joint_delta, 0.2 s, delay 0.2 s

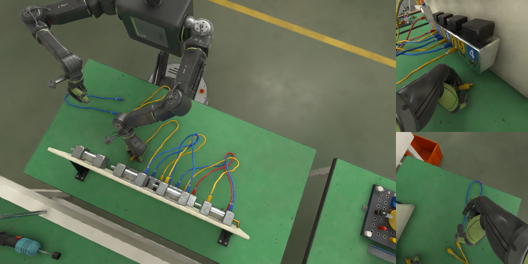R joints 93 50 -85 117 -104 93 -11, 483 -177 1000, 39 52 -76, 1 -83 -56, 15, tips 17 26 107, 17 68 107, 7 43 74, -10 40 66, -22 39 59. L joints 90 9 -118 74 -123 82 -21, 616 102 846, 41 -11 -91, -26 -97 0, 4, tips 18 -32 106, 18 -58 108, 6 -43 74, -10 -40 66, -21 -39 60. Torso joints 400. Base. Camera 653 462 2110, -22 -9 -97, -39 92 0

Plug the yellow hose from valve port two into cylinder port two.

R500500500500500500500501t500499500i500501500m500500500r500500500l501500500 L499501499502500500501496t503476485i505521484m500500497r500500497l501500497 B500500500
